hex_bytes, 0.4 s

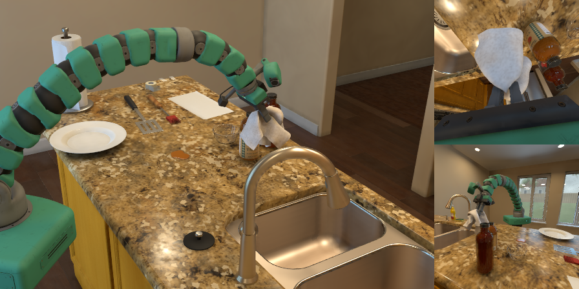R 150 681 1583, 46 85 26, -49 0 87, 13. Camera 883, 0 44 90, 100 -1 0

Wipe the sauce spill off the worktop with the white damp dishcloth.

B2FA766557729D0609F04
